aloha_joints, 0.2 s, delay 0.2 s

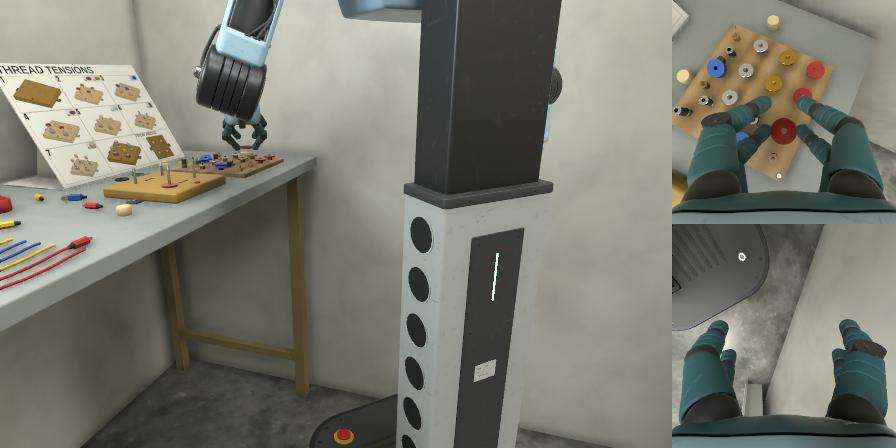R joints -12 5 -14 26 -50 -2 89, 134 -260 528, 22 -1 -98, 88 -42 20, 112, tips 19 -66 131, 19 66 131, -19 66 131, -19 -66 131. L joints -8 23 -9 113 22 -60 89, 493 218 919, 61 -20 -76, -31 -95 0, 25, tips 19 21 131, 19 -21 131, -19 -22 132, -19 22 132. Torso joints 829. Base. Camera -653 503 1076, 86 -40 -31, -42 -91 -1
[-0.138, 0.407, -0.162, 1.970, 0.386, -1.040, 1.556, 0.23, 0.019, 0.021, 0.131, 0.019, -0.021, 0.131, -0.019, -0.022, 0.132, -0.019, 0.022, 0.132, -0.206, 0.096, -0.237, 0.454, -0.865, -0.032, 1.557, 1.00, 0.019, -0.066, 0.131, 0.019, 0.066, 0.131, -0.019, 0.066, 0.131, -0.019, -0.066, 0.131, 0.829, 0.000, 0.000, 0.000]

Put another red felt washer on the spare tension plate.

[-0.447, 0.434, 0.131, 2.269, 0.382, -1.111, 1.688, 0.23, 0.019, 0.021, 0.131, 0.019, -0.021, 0.131, -0.019, -0.021, 0.132, -0.019, 0.019, 0.131, -0.205, 0.096, -0.235, 0.454, -0.867, -0.031, 1.556, 1.00, 0.019, -0.066, 0.131, 0.019, 0.066, 0.131, -0.019, 0.066, 0.131, -0.019, -0.066, 0.131, 0.829, 0.000, 0.000, 0.000]
